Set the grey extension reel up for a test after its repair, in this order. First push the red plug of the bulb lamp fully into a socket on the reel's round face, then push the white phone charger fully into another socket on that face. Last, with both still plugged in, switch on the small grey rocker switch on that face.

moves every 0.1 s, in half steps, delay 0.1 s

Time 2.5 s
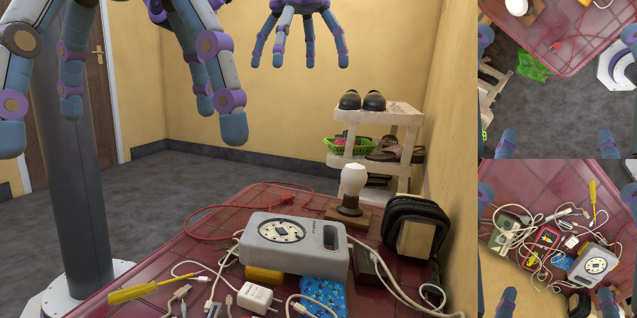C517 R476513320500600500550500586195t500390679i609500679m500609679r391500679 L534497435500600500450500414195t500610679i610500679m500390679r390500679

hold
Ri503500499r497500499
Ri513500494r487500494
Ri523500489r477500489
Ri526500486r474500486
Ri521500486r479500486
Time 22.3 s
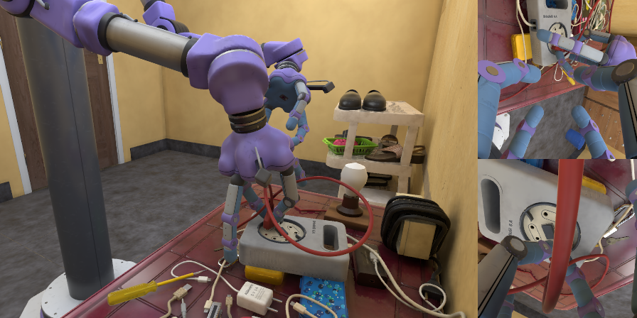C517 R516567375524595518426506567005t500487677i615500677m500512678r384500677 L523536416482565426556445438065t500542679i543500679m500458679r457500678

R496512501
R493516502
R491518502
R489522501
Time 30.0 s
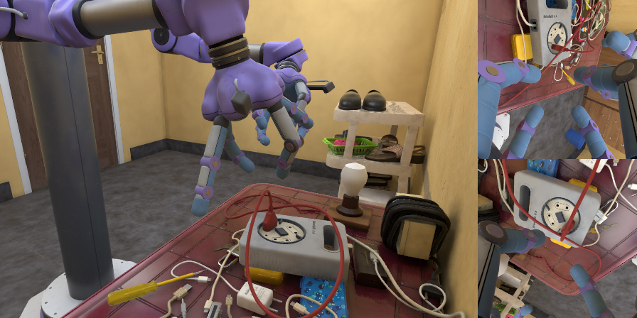C517 R511540367533594511432515572046t500469676i644500660m500535675r356500659 L523536416482565426556445438065t500542679i543500679m500458679r457500678

R446442422488524476500t500482507i506500495m500517509r495500496
R450452425488524476500
R455466434489520480500
R465476445490516483500
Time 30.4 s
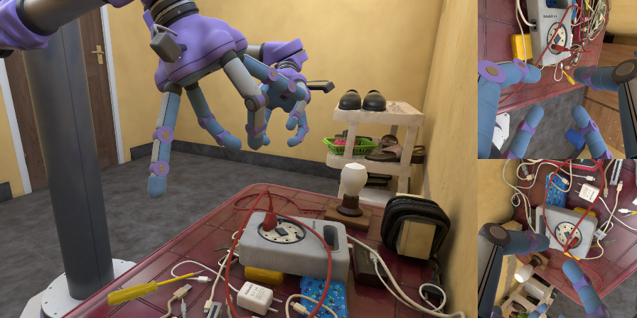C517 R501526352548587496449532580044t500467677i644500660m500531676r356500659 L523536416482565426556445438065t500542679i543500679m500458679r457500678

R480488468
R493496488497504497500
R501500498
hold
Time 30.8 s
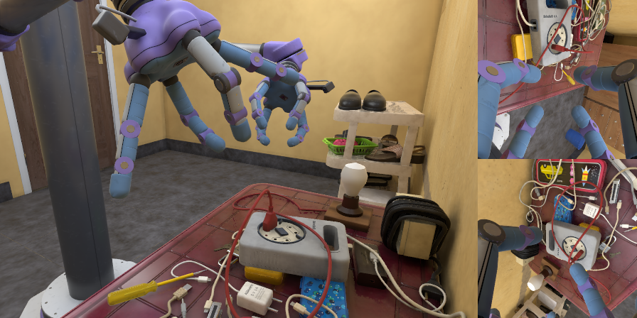C517 R496523344554583488458539582059t500460679i646500658m500539679r354500658 L523536416482565426556445438065t500542679i543500679m500458679r457500678

hold
Rt500496501i499500501m500504501r502500501
Rt500480506i490500508m500520505r510500508
Rt500458506i477500515m500545505r522500515
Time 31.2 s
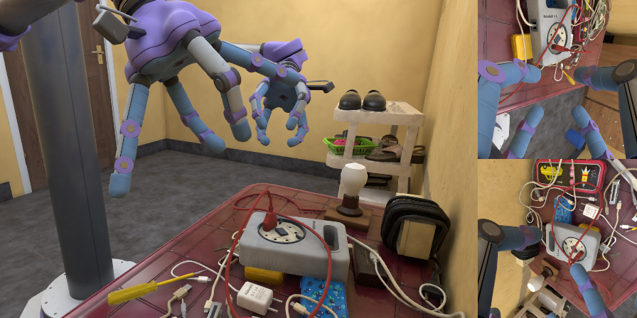C517 R496523344554583488458539582064t500458680i645500658m500542680r356500659 L523536416482565426556445438065t500542679i543500679m500458679r457500678

Rt500445501i469500518m500559500r530500518
Rt500454495i474500513m500550495r526500513
Rt500471494
hold
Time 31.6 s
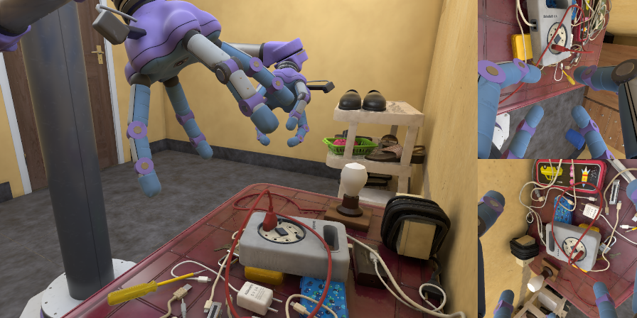C517 R496523344554583488458539582186t500397682i613500677m500603681r387500678 L523536416482565426556445438065t500542679i543500679m500458679r457500678

Rt500495498i498500501
hold
Rt500502500i499500500m500499500r502500501 Lt500498500i499500500m500501500
Rt500514500i488500500m500488500r513500501 L497508497501504496500t500488500i488500500m500512500r511500500
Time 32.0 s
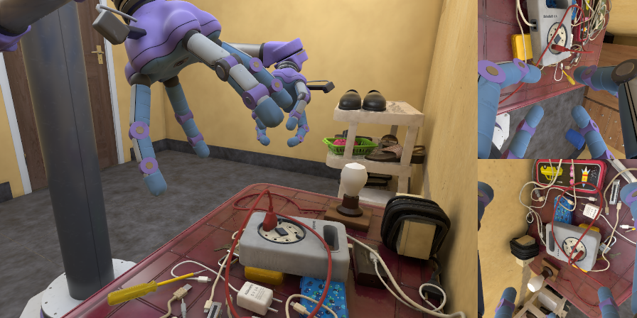C517 R496523344554583488458539582195t500389679i610500679m500610679r390500678 L523536416482565426556445438065t500542679i543500679m500458679r457500678

Rt500513500 L493520496500508492500t500488500
Rt500510499i489500499m500490499r510500499 L487530493501512488500t500494500i493500500m500506500r511500500
Rt500505499i490500499m500491499r509500499 L484538492502516484500t500497500i495500500m500505500r505500500
Rt500505500i489500500m500490500r510500500 L480542491501518482500t500497499i497500499m500504499r502500499
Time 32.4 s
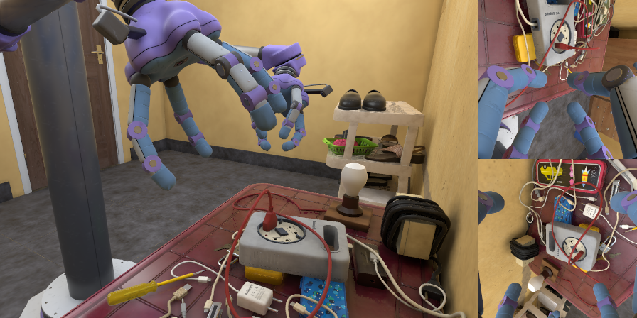C517 R496523344554583488458539582172t500404679i596500679m500596679r404500679 L521541415482567428548442434044t500532679i533500679m500467679r468500679

Rt500506500i488500500m500489500r512500500 L478548490501520480500t500493497i491500496m500510496r506500497
Rt500507500i487500500m500489500r512500500 L476552488502522478500t500499500i499500500m500501500r501500500
Rt500508500i488500500m500489500r511500500 L477552486502522478500t500502501
Rt500508500i488500500m500489500r512500500 L476554489504522478500
